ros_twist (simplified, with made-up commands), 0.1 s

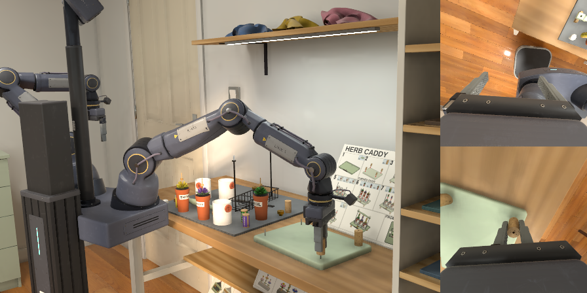R 175 -776 58, 0 0 -100, -99 -12 0, 23. L 221 268 288, 0 0 -100, 0 -100 0, 110. Base. Camera -984 -1361 564, 77 62 -17, 62 -78 -4

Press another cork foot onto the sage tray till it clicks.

right_twist: {linear: {x: -0.001, y: 0.001, z: -0.050}, angular: {x: 0.00, y: 0.00, z: 0.00}}
right_gripper: {position: 0.000}
left_twist: {linear: {x: 0.000, y: 0.000, z: 0.000}, angular: {x: 0.00, y: 0.00, z: 0.00}}
left_gripper: {position: 0.110}
cmd_vel: {linear: {x: 0.000, y: 0.000}, angular: {z: 0.00}}
